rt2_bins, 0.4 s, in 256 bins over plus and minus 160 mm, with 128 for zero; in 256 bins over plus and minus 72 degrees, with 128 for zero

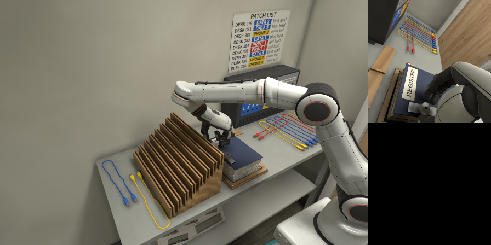R 524 236 124, -2 -2 -100, -29 -96 2, 34, tips 21 39 177, 34 94 178, 9 94 178, -14 58 92, -31 56 83. Base. Camera -99 695 705, 76 -37 -53, -45 -89 -1

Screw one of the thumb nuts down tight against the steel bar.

0 127 127 128 129 128 203 191 128 128 128 128 128 128 128 128 128 128 127 129 128 127 130 128 128 128
